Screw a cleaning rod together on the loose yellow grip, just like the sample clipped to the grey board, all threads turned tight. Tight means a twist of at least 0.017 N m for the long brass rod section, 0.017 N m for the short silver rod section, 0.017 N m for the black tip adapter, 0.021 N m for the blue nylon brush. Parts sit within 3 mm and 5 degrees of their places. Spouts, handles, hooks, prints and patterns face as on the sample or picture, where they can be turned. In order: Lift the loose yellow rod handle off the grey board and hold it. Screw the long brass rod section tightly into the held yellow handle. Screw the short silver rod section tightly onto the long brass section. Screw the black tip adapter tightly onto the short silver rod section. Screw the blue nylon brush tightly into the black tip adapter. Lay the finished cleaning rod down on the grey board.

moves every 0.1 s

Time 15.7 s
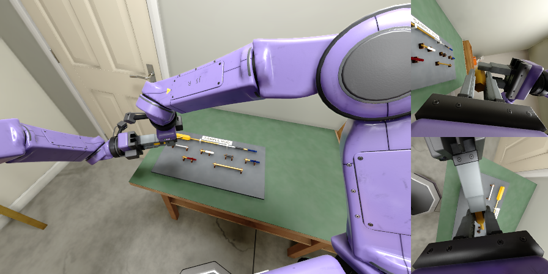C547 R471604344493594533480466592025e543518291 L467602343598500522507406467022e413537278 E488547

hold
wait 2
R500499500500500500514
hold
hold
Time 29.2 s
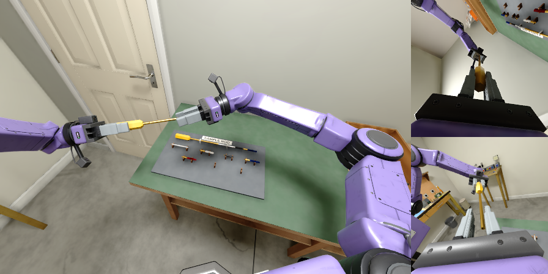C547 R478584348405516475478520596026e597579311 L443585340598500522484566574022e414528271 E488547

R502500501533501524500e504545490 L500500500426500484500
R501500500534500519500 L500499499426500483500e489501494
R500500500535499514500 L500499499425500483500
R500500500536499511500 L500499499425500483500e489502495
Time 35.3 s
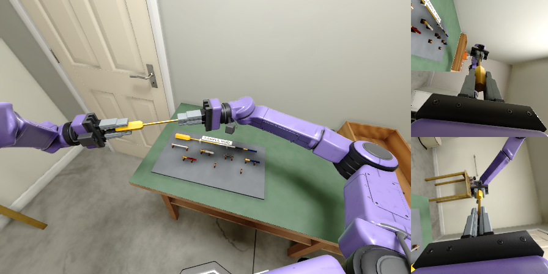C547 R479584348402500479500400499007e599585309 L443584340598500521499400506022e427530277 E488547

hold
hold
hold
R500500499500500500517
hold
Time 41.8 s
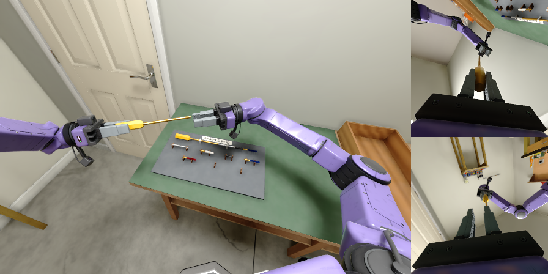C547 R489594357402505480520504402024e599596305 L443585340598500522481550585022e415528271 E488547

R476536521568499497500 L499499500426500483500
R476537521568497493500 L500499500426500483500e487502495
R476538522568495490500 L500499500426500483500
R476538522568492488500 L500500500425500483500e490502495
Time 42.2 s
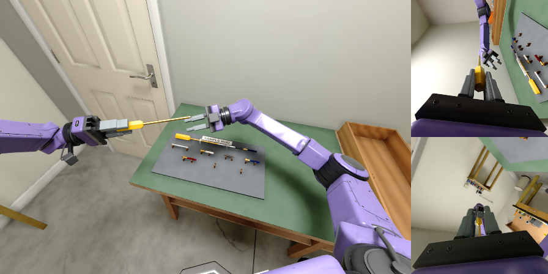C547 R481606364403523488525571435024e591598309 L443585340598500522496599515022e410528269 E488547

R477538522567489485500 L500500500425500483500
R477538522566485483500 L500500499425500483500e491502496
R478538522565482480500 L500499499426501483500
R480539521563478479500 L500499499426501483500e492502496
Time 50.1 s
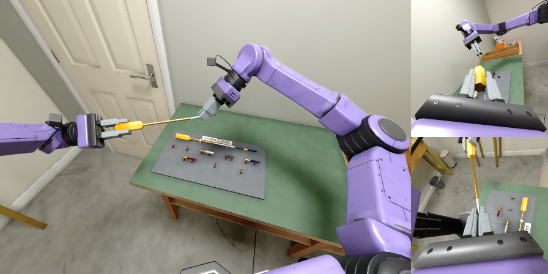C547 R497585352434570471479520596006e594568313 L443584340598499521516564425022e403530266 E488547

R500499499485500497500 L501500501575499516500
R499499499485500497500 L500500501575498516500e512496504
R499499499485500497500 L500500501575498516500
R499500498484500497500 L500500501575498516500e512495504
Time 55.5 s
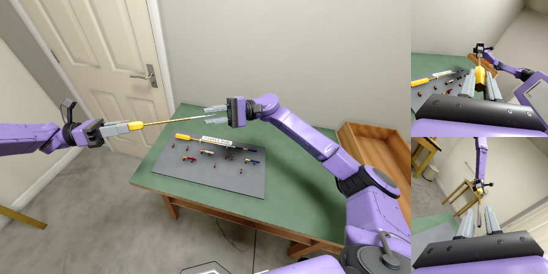C547 R499584352402500479490411545026e605599300 L443584340598500522519451415022e402530266 E488547

R500500500527499506500 L500499499425501484500e496501498
R500500500520499504500e495508500 L500499500425500483500
R500500500513500503500e494511499 L500500500429500484500
R500500500507500501500 L500500500449500489500e493503497
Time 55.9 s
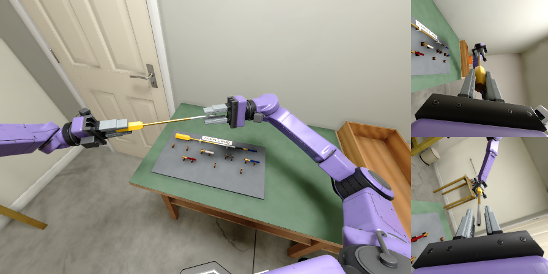C547 R499584352402500478496402520026e603602300 L443584340598500522503401483022e401531265 E488547

L500499500473500494500
R500500499501500500500
hold
hold
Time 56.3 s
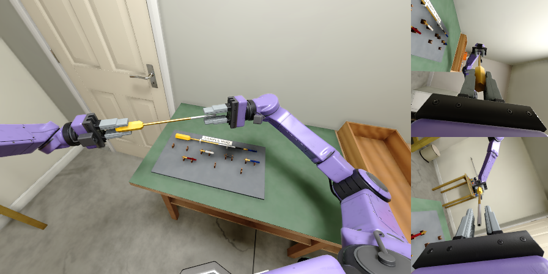C547 R499585352402500479496402517026e603603299 L443584340598500522498400507022e400531264 E488547

hold
R500500500500500500474
hold
L500500499
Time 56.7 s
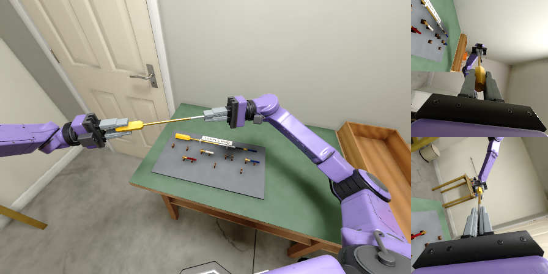C547 R499585352402500479496402517007e603603299 L443584340598500522499400507022e400531264 E488547

hold
hold
hold
R500499500476500495500 L500499500524501505500
R500499500451500490500e508484502 L500499500548501510500e502500502
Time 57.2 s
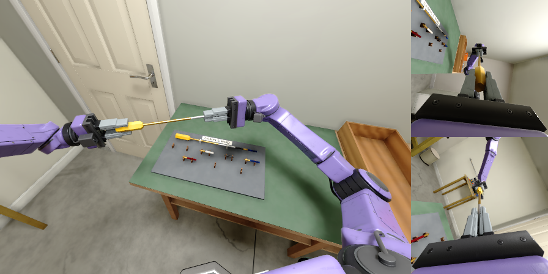C547 R499585352402500478493405529007e603603300 L443584340598500522501400494022e400531264 E488547

R500499500432500486500 L500500500567501514500
R500500500427500484500 L501500499573500515500e506498503
R500500499426500484500 L501500499575500516500
R500500499425500484500 L501500499575500516500e507497502
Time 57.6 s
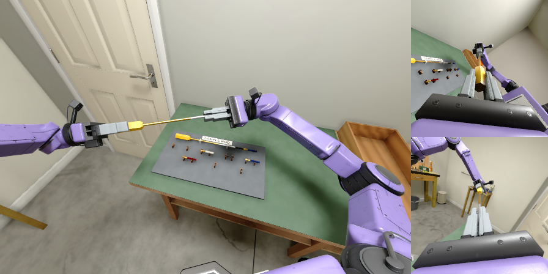C547 R499585352402501478480461590007e606596300 L443584340598499522517440422022e401531265 E488547

R500499499425501484500 L500500500575500517500
R500499500425500484500 L500500500575500517500e507497503
R500499500425500485500 L500500500575500516500
R500500500425500485500 L500500500574499516500e509495503
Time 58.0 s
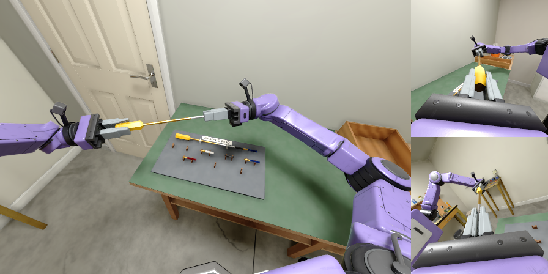C547 R499585352402500479481548586007e607592301 L443584340598499521520525405022e402531266 E488547

R500500499425500484500 L500500500574499517500
R500499499425500484500 L500500500575499517500e510495503
R500499499425500484500 L500500501575499516500
R500499499425500484500 L500500501575498516500e510496504
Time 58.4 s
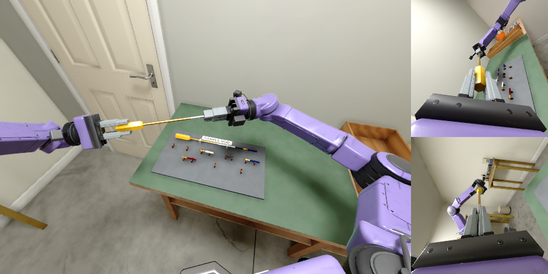C547 R499584352402500479497599517007e608587301 L443584340598499520509591460022e404530267 E488547

R499500499425500485500e501492501 L500500501575498516500
R499500499425499485500e500499500 L500500501575498516500
R500500499425499485500 L500500501575498516500
R500500499425499484500e499501501 L500499501575498516500e512496504
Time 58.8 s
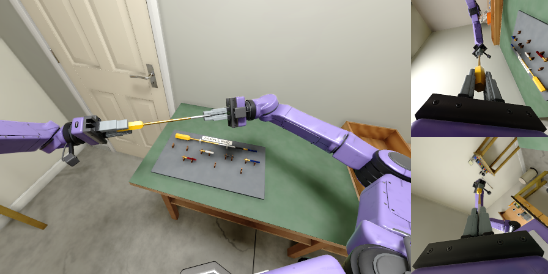C547 R499584352402500479514575435007e608585301 L443585340598500520491589544022e408529268 E488547

R499500499426499484500 L500499501575498515500
R499500499426499484500e499502500 L500499501575498515500e514496505
R500500499425500484500e499501501 L500499501575499515500
R500500499425500484500e500501500 L500499501575499515500
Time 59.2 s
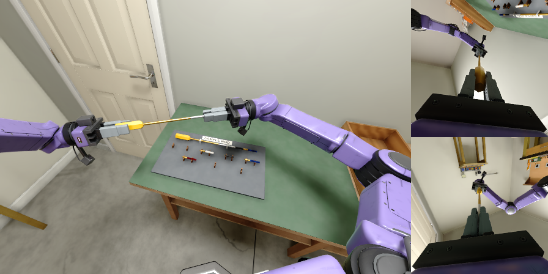C547 R499584352402500479521495402007e609585302 L443585340598500521480520596022e412528270 E488547

R500500499425500484500e500501500 L501499501575499515500
R500500499425499484500e500499500 L500499500576499515500
R499500499425499484500e499499501 L500499500576499515500
R499500499427500485500 L500499500574500515500
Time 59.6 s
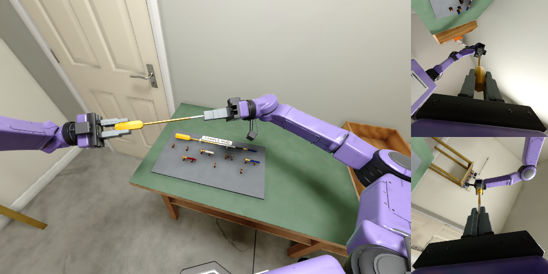C547 R499584352402500479513419443007e609585302 L443584340598501521484436575022e417528272 E488547

R500500500435500486500 L501499500565500513500
R500500500445500488500 L501499500555500511500e511501505
R500500500452500490500 L501500499547500509500e521503510
R500500500464500492500 L501500499536500507500e527504512
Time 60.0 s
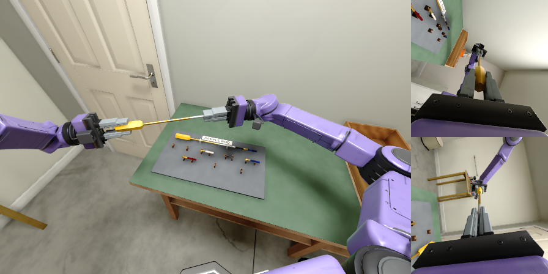C547 R499584352402500479499400504007e609582302 L443584340598500522495402521022e421528275 E488547

R500500500
R500500500492500498500 L501499500509501502500
R499500499498500500500
hold
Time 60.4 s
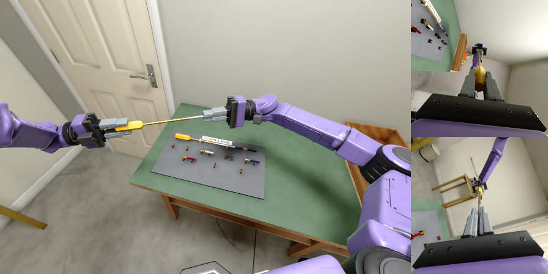C547 R499584352402500479497401516007e609581302 L443584340598500522499400508022e426529277 E488547

L500500499
R500500500500500500517 L501500499500500499500
hold
hold
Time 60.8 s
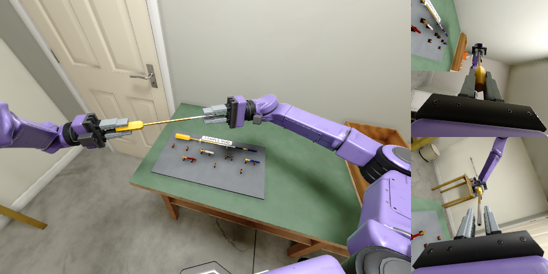C547 R498585352402500479497401517024e609581302 L443584340598500521498400508022e426529277 E488547

hold
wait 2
R500500499524500505500e499508499 L500499500476500494500e496499498
R500500500549500510500 L500499500451500489500
R500500500568500514500 L500499500432500485500
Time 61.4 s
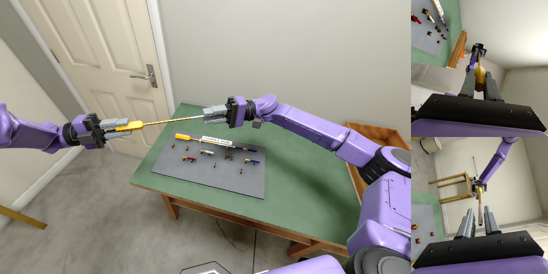C547 R498585352402500479501400494024e609583302 L443584340598500522493405530022e425529276 E488547

R500499500573500515500 L499500500427500484500e483497492
R500499499574500516500 L499500499426500484500
R500499499575500516500 L500500500426500484500e486499493
R500500500575500516500 L500499500426500484500
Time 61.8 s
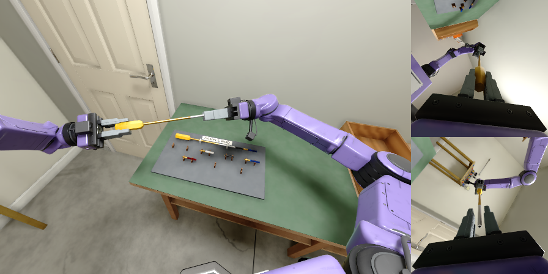C547 R499584352402500478518441421024e608587301 L443584340598500522480463591022e419528273 E488547

R500500500571500515500 L501499500430500484500e486500494
R500500500551500511500 L500499500450500488500
L500500499473500493500
hold
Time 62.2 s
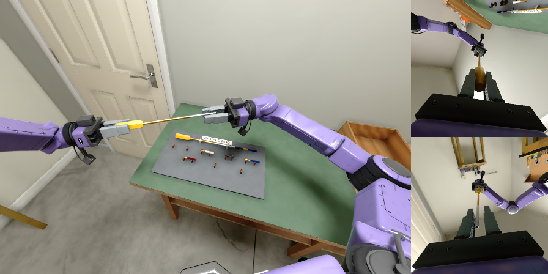C547 R499584352402500478522504402024e608590301 L444584340598500522479528594022e416528272 E488547

R500500500502500500500
L500499500
hold
R500499500500500500476
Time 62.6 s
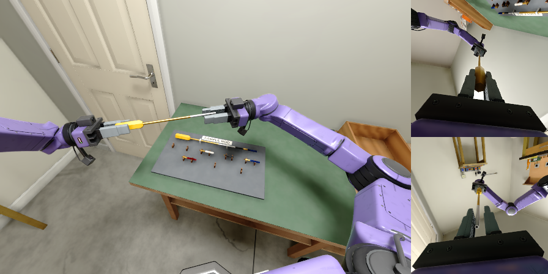C547 R498584352402500478522506403024e607590301 L443584340598500522479530593022e415528272 E488547

hold
R500499499
R500500499
hold
hold
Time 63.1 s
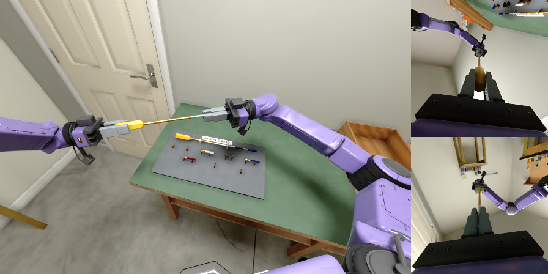C547 R498584352402500479521506402007e607590301 L443584340598500521480530593022e415528272 E488547

R500500499476500495500 L500499501524499505500
R500500499452500490500 L500499501549499510500e511499505
R500500499433500486500e502490501 L500500500568499514500
R500500500428499485500 L500500500573499515500
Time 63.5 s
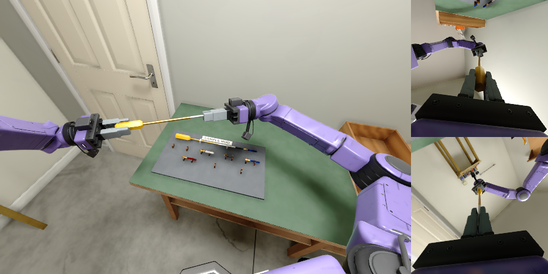C547 R498585352402500479519453414007e608588301 L443585340598500521479475595022e418528273 E488547

R500500500426499485500 L501500500574499515500e517501507
R500500500426500484500 L500499500575500516500
R500500500426500484500 L500500499576500516500e518503508
R500500500430500485500 L501499499572501515500
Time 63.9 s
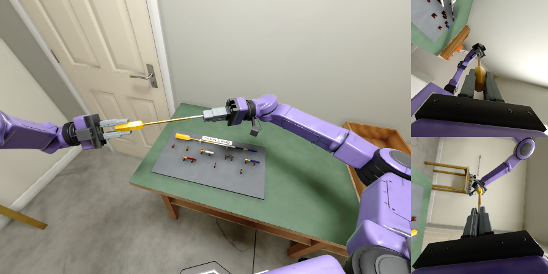C547 R498584352402500478504402480007e609584302 L443585340598500522491409541022e423528275 E488547

R500500500450500489500 L501499499551501510500
R500500500473500494500 L501499500528501505500
R500500500490500498500
L500500499503500500500
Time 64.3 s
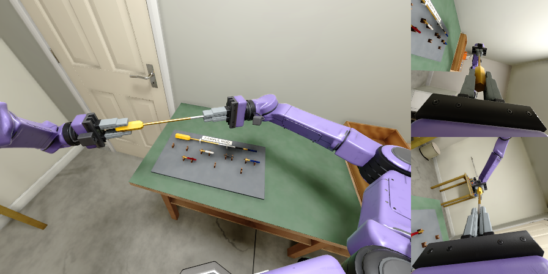C547 R498584352402500478497401514007e609581302 L443584340598500522498400508022e426529277 E488547

hold
hold
L500499500
hold
R500500499500500500517
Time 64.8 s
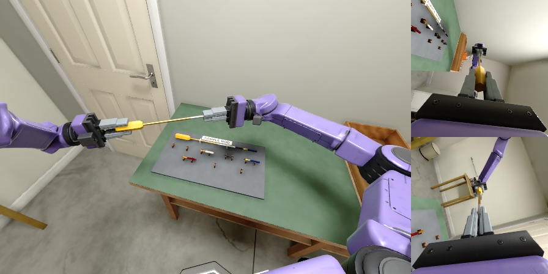C547 R498584352402500478497401514007e609581302 L443584340598500522498400508022e426529277 E488547

R500500499
hold
hold
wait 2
R502499500514500503500 L500500500476500494500e496499498
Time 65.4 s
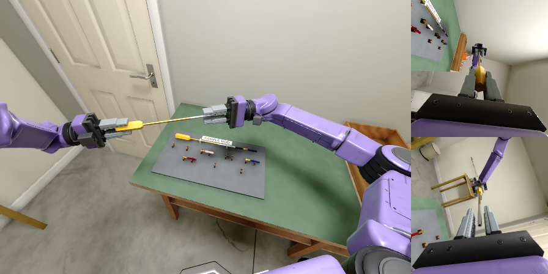C547 R498584352402500478497401513024e609581302 L443584340598500522498400509022e426529277 E488547

R505499501530500506500 L500500500451500489500
R511500502547500510500 L500499500432500485500e485497494
R516500503558500512500 L500499499427500484500
R523500505564500514500e507512491 L500499499426501484500e484498493
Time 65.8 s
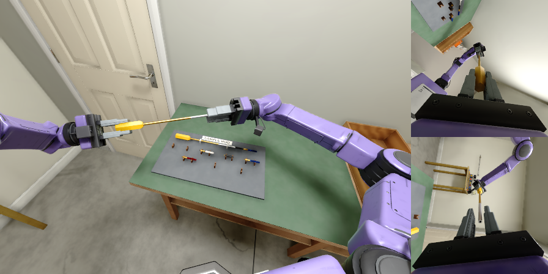C547 R502584353402500478509409461024e610583301 L443585340598500522483435574022e422528275 E488547

R529501506566500514500 L500500499426500483500
R532506507567500513500 L500500500426500483500e484500493
R532513508567500511500 L500500500425500483500
R527522508568500508500 L500499500425501484500e486500493
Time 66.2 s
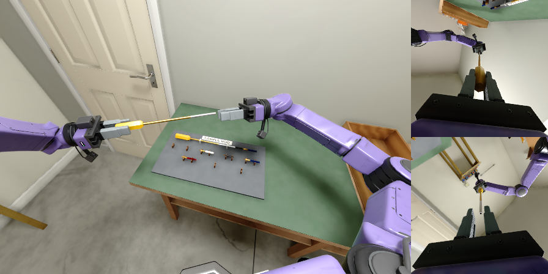C547 R513587356402502479519465408024e612587297 L443585340598500522478518596022e416528272 E488547

R521530507569500505500 L500499500425501484500
R515537506570499501500 L500499500426500484500e488500494
R511540506570498498500 L500500500426500483500
R508542506570496494500 L500499499426500483500e489501495
